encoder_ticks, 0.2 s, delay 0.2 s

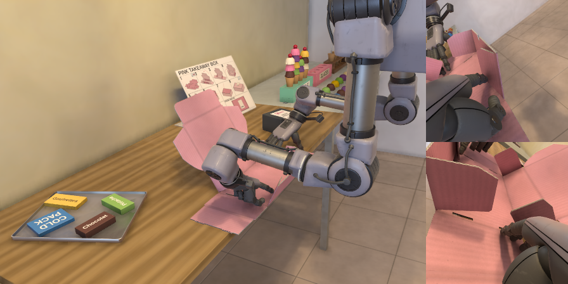R joints -10 9 108 41 -77 -59, 372 -225 787, 2 0 -100, 49 87 1, 96, tips 17 -26 117, 28 125 114, 5 132 118, -18 122 115, -42 112 96. L joints -6 -1 104 38 -101 -86, 318 154 779, -5 -3 -100, 6 100 -3, 0, tips 33 -78 96, 30 -141 100, 5 -40 64, -11 -37 59, -27 -36 55. Torso joints 518. Base. Camera -138 1013 1387, 52 -77 -37, -84 -53 -6
1936,2154,3275,2510,1174,1373,96,17,-26,117,28,125,114,5,132,118,-18,122,115,-42,112,96,1979,2033,3234,2482,898,1067,0,33,-78,96,30,-141,100,5,-40,64,-11,-37,59,-27,-36,55,518,0,0,2048

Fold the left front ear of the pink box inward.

1940,2140,3247,2487,1175,1364,96,16,-17,122,29,125,114,5,121,124,-17,121,116,-42,112,96,1929,2101,3314,2529,999,1195,0,33,-78,96,30,-138,103,5,-40,64,-11,-37,59,-27,-36,55,517,0,0,2048
